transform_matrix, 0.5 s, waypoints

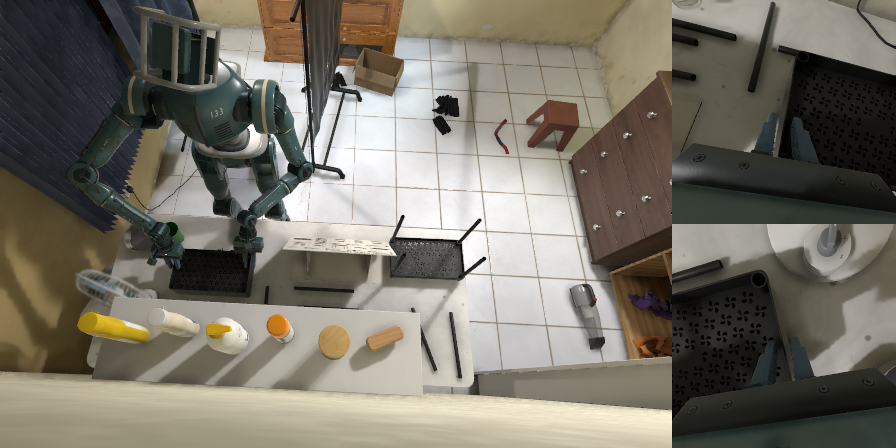R 501 -188 82, 33 -1 -94, -3 -100 0, 20. L 485 120 84, 64 -1 -77, -2 -100 0, 20. Base. Camera 923 461 1582, -39 0 -92, -3 100 2
right matrix: 0.942 -0.026 0.335 0.501 -0.024 -1.000 -0.012 -0.188 0.335 0.003 -0.942 0.082; gripper: 0.020
left matrix: 0.767 -0.017 0.642 0.485 -0.012 -1.000 -0.012 0.120 0.642 0.002 -0.767 0.084; gripper: 0.020
base: 0.000 0.000 0.000

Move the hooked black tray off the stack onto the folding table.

right matrix: 0.942 -0.018 0.335 0.501 -0.015 -1.000 -0.009 -0.188 0.335 0.003 -0.942 0.082; gripper: 0.000
left matrix: 0.772 -0.017 0.635 0.484 -0.013 -1.000 -0.010 0.120 0.636 -0.001 -0.772 0.084; gripper: 0.000
